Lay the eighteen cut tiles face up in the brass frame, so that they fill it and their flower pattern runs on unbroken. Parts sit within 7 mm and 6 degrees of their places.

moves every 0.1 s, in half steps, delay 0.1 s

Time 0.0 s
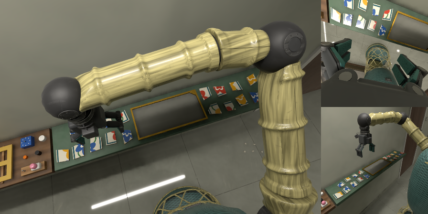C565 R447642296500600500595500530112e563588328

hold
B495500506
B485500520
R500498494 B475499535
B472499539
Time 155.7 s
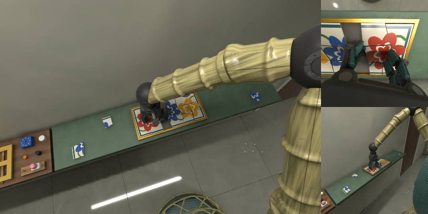C565 R482705331500600501400500496063e569567304

R463470484500458500500
R454476480498448499500
R448482478498444499500e490522522
R448490478500442500500
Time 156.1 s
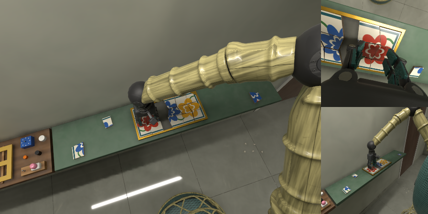C565 R474699328501600500407501464060e569570308

R448496478500442500500
R448500478500442500500
R448502478500442500500
R448500478499442502500
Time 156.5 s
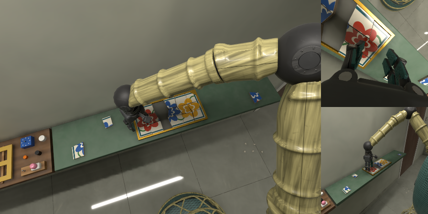C565 R463698323501600501431501428060e564576313

R449500476499442502500e473530522
R448500478500442500500
R448500478500442500500
R448500478498444499500
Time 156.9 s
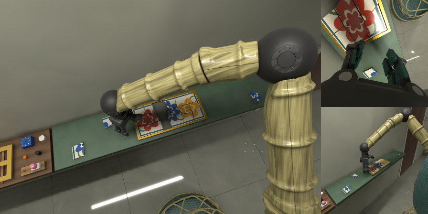C565 R452698318501600501468501405060e557583318

R450500479500444500500
R448500478499442502500
R449500476499442502500
R450502479500442500500e460530509
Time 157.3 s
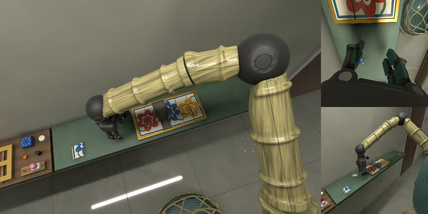C565 R441698314500600500510500401060e550591322

R448502478500442500500e457530505
R448500478500442500500e460534509
R448500478499442502500e461534507
R450500479499442502500
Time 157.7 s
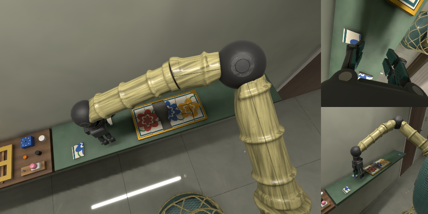C565 R430698309501600500552500414060e541598323

R448500478500442500500
R449500476500442500500
R448502478500442500500
R448500478500442500500
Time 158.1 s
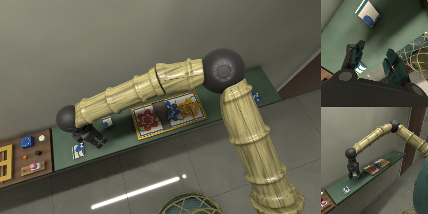C565 R419698304501600500583499444060e531606323

R448500478500442500500
R449500476499442502500
R451500477499444502500
R452504480500444500500e456526486
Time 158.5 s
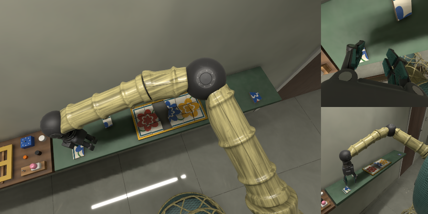C565 R408698299501600499599499485060e522614322

R452506480500446500500
R460508483499456502500
R473510488499468502500
R485508494502482501500
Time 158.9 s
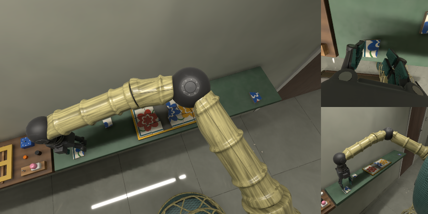C565 R399699296501600499598499521060e514619320

R493506497502492501500
hold
R500502500
hold
